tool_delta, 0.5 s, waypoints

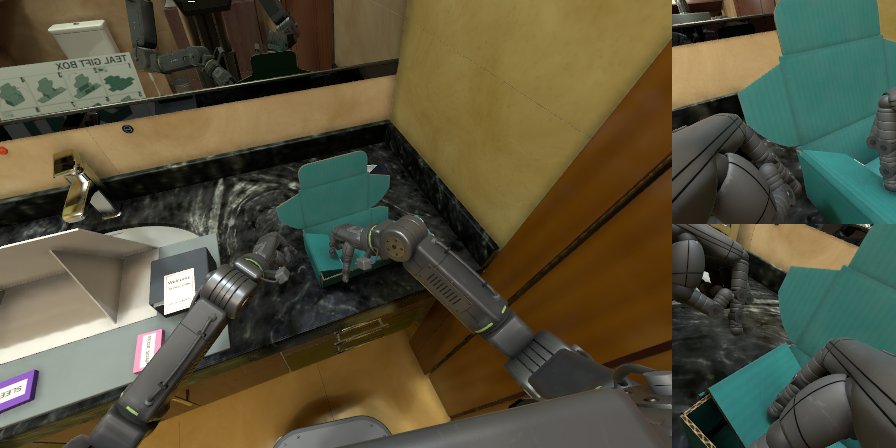R -6 572 367, -37 93 -8, -60 -17 78, 51, tips 33 -26 95, 15 40 104, 5 36 63, -9 34 56, -19 32 50. L -98 552 362, 50 80 32, 22 25 -95, 0, tips 18 -37 68, 15 -38 104, 5 -37 62, -8 -34 56, -19 -32 50. Base. Head -10 51. Camera 638, 0 78 63, 100 0 0

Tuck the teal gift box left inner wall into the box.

R500500501500500500501t500498499i500500501m500500500r500500500l500500500 L467499502486521486500t500499500i499498501m500500500r500500500l500500500 B500500500
